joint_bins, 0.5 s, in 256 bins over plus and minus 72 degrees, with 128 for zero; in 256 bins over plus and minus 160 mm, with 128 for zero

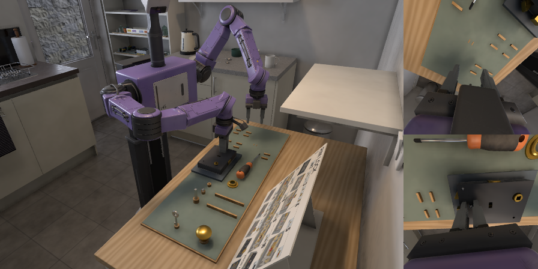R joints 93 17 85 104 -57 -103 -81, 405 27 62, 0 0 -100, 33 -94 0, 15. L joints 162 24 10 124 -21 -55 -12, 417 244 117, 0 0 -100, -83 -56 0, 52. Torso joints 735. Base. Camera 983 -720 679, -59 63 -50, 74 67 -3

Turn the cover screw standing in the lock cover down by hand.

113 128 142 128 125 110 35 40 128 128 128 128 128 128 128 141 129 128 128 128
